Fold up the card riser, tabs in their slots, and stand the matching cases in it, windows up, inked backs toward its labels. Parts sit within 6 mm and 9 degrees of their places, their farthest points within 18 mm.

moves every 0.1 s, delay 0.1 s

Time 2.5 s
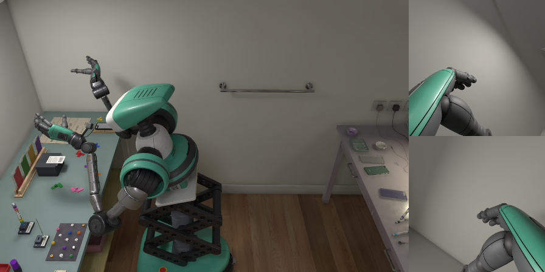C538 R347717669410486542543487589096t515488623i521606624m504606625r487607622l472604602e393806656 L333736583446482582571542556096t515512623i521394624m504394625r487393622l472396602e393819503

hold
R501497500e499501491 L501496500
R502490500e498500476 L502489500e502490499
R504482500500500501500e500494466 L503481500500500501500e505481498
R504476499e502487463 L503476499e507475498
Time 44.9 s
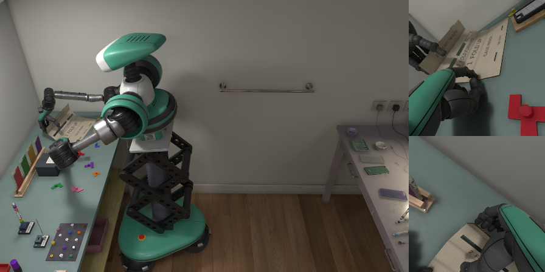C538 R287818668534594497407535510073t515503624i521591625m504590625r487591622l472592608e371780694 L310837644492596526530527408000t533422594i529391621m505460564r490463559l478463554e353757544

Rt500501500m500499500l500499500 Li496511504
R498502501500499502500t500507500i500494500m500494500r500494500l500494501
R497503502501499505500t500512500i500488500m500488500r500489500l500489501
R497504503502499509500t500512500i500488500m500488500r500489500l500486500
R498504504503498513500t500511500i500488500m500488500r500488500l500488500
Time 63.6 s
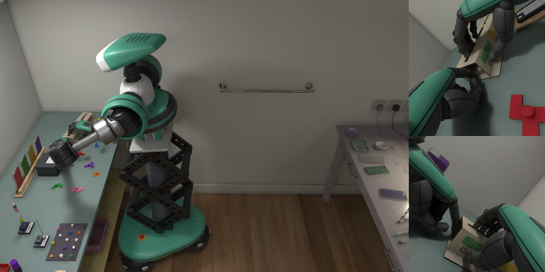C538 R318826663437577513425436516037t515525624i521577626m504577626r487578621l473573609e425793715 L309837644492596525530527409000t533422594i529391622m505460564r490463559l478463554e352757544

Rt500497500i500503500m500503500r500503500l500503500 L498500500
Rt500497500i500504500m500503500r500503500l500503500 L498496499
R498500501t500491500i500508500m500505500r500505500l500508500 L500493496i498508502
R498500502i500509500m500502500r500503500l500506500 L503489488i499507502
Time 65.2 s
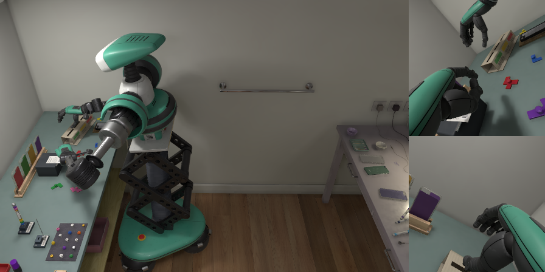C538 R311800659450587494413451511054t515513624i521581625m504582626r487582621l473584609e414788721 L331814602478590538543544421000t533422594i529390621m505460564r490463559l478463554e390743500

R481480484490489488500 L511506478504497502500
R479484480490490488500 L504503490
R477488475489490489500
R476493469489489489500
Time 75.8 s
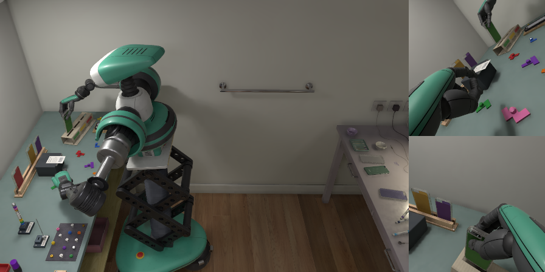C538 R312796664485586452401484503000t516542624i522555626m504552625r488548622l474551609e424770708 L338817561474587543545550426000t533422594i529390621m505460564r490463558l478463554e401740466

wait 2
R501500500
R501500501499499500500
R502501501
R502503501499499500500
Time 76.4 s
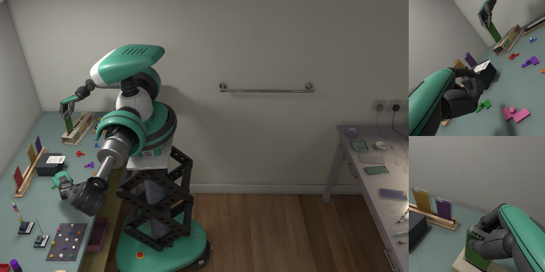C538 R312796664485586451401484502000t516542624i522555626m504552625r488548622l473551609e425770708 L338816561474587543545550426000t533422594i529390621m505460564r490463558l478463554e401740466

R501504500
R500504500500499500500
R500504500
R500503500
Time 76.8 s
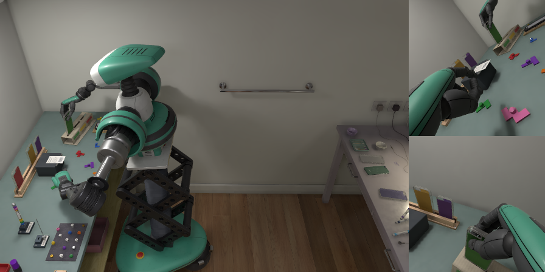C538 R313797664486586451401485501000t516542624i522555626m504552625r488548622l473551609e425771708 L338816561474587543545550426000t533422594i529390621m505460564r490463558l478463554e401740466

hold
hold
R500500500
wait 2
R500502500
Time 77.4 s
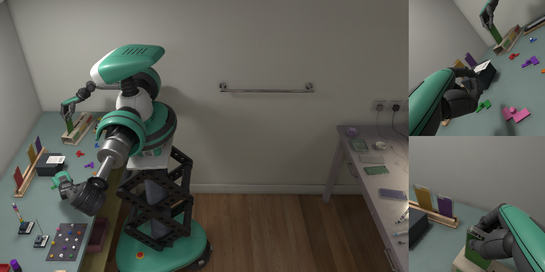C538 R313798664486586451401485501000t516542624i522555626m504552625r488548622l473551609e425771708 L338816561474587543545550426000t533422594i529390621m505460564r490463558l478463554e401740466

R500505500
R499510500
R499514500
R499515500
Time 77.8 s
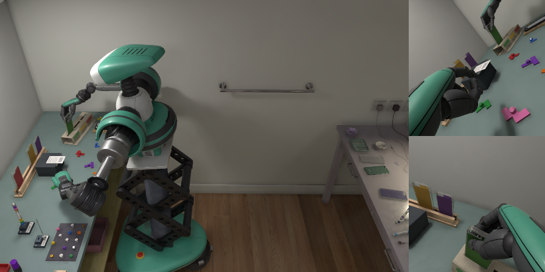C538 R313802664486586451401485501000t516542624i522555626m504552625r488548622l473551609e425772707 L338816561474587543545550426000t533422594i529390621m505460564r490463558l478463554e401740466

R499515500
R499511501
R500508501
R500505500
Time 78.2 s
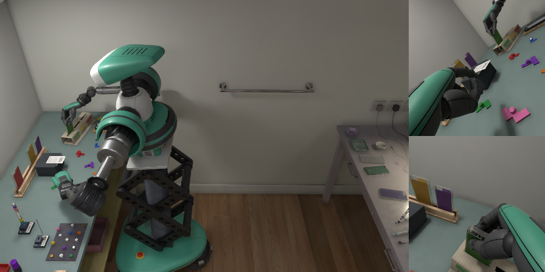C538 R312807665486586451401484501000t516542624i522555626m504552625r488548622l473551609e425774706 L338816561474587543545550426000t533422594i529390621m505460564r490463558l478463554e401740466

R500503500
R500501500
hold
hold
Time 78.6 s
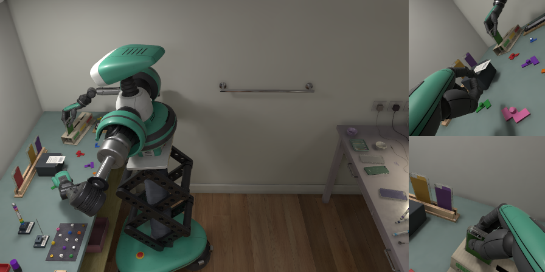C538 R312809664486586451401485501000t516542624i522555626m504552625r488548622l473551609e426774705 L338816561474587543545550426000t533422594i529390621m505460564r490463558l478463554e401740466

Rt501511496i499492497m500498499l500499500
Rt500504499i500497499m500499500r500499500
Rt500499500i500501500m500501500r500501500l500501500
Rt500499500i500501500m500502500r500502500l500502500
Rt500499500i500502500m500502500r500503500l500503500
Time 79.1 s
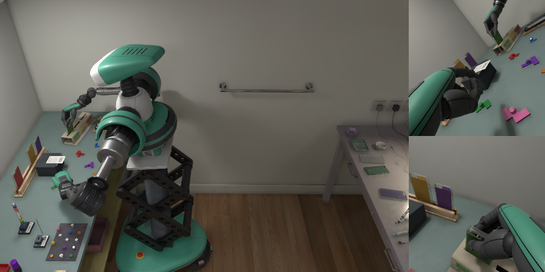C538 R312809664486586451401485501000t516540625i522556626m504553625r488549622l473551609e426774705 L338816561474587543545550426000t533422594i529390621m505460564r490463558l478463554e401740466

Rt500498500i500502500m500503500r500503500l500503500
Rt500494500i500505500m500506500r500507500l499507500
Rt499489500i500510500m500511500r500513500l500510500
Rt499486500i500513500m500513500r500517500l500513500
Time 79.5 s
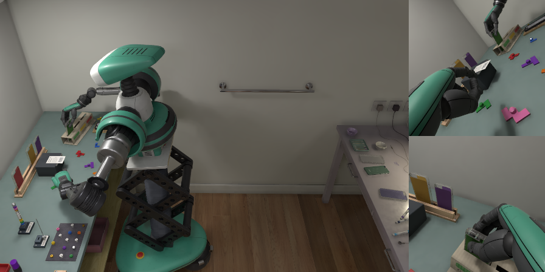C538 R312809664486586451401485501008t516536625i522560626m504558625r488555622l473557609e426774705 L338816561474587543545550426000t533422594i529390621m505460564r490463558l478463554e401740466

Ri500509500m500510501r500512500
Rr500508500l500508500
Rm500502500l499506500
hold
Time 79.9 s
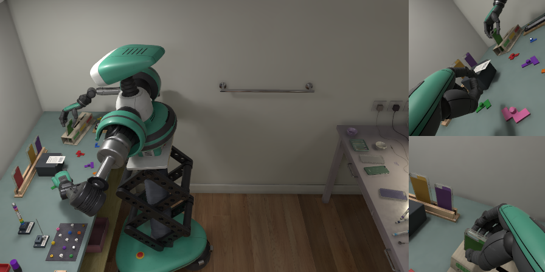C538 R312809664486586451401485501031t515524625i522571626m504570626r488570622l473570609e426774705 L338816561474587543545550426000t533422594i529390621m505460564r490463558l478463554e401740466

hold
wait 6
R500499500
R500494500
R501487500
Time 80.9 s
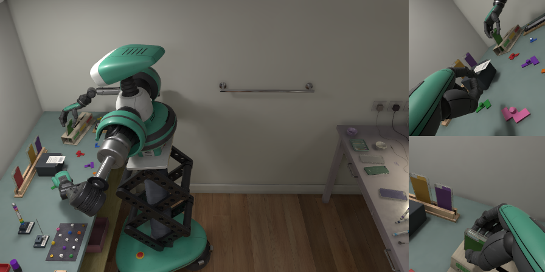C538 R312808664486586451401485501031t515524625i522571626m504570625r488571622l472573609e426774705 L338816561474587543545550426000t533422594i529390621m505460564r490463558l478463554e401740466

R502478499
R502470499
R501462496
R498460490500499499500
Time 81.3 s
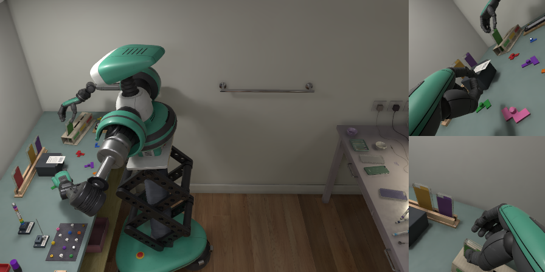C538 R313798664486586451401484501031t515524625i522571626m504570625r488571622l472573609e425772707 L338816561474587543545550426000t533422594i529390621m505460564r490463558l478463554e401740466

R491474475500497498500
R483490462500496498500
R478499455500496499500
R477501454500496499500
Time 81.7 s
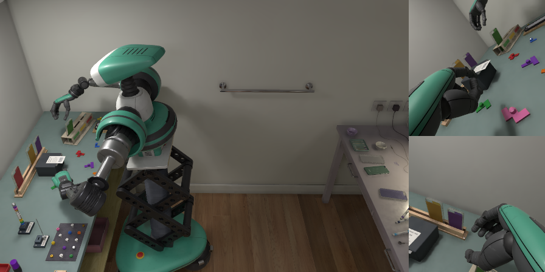C538 R308789652490586451401487497031t515524625i522571626m504570625r488571622l472573609e416770708 L338816561473587542545550426000t533422594i529390621m505460564r490463558l478463554e401740466

R478501454500496499500
R479501454500496499500
R479501455500495499500
R480501457500496499500
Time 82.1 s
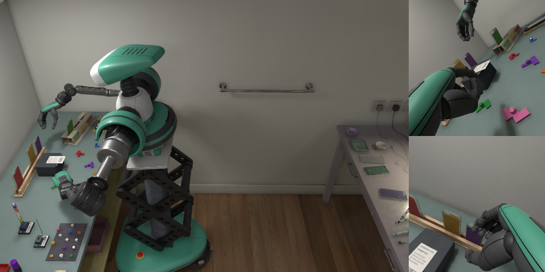C538 R298789632495587450401489490031t515524625i522571626m504570625r488571622l472573609e398776698 L338816561473587542545550426000t533422594i529390621m505460564r490463558l478463554e401740466

R484501466500497499500
R489501477499498499500
R495500489
hold
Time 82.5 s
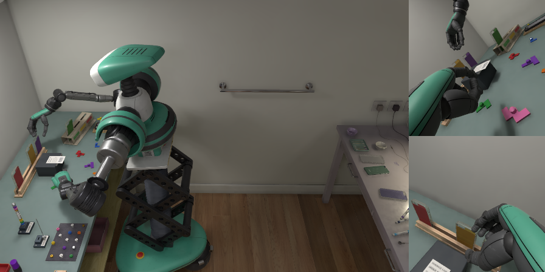C538 R292790619499586450401491485031t515524625i522571626m504570625r488571622l472573609e387778687 L338817561474587543545550426000t533422594i529390621m505460564r490463558l478463554e401740466

hold
hold
hold
hold
R494500493t500501500i499498500m500498500r500498500l500498500
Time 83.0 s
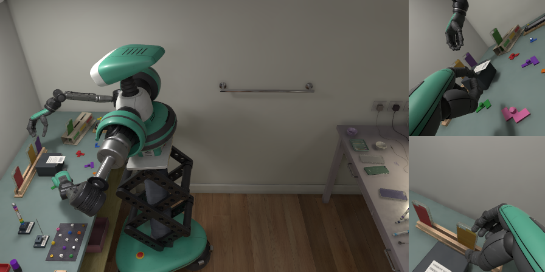C538 R292790619499586450401491486031t515524625i522571626m504570625r488571622l472573609e386778687 L338816561474587543545550426000t533422594i529390621m505460564r490463558l478463554e401740466

R487501484
R477504473500499500500i500498500m500499500
R472509468
R479520476
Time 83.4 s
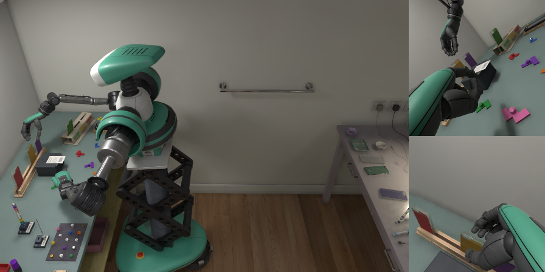C538 R285791610500586449402491485029t515525625i521569626m504568625r488569622l472571609e381778681 L338816561473587542545550426000t533422594i529390621m505460564r490463558l478463554e401740466

R490531488
R497533497
R500527500
R500519500
